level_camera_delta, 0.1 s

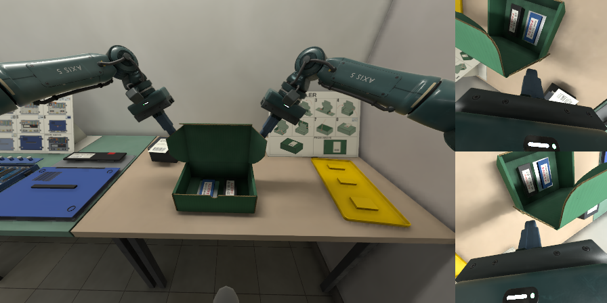R 110 207 426, -43 90 6, -89 -43 13, 0. L -175 205 439, 43 90 3, -90 43 -5, 0. Base. Camera 406, 0 54 84, 100 0 0

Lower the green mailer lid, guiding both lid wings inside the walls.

R485500496 L514501495500500500501 B500500500
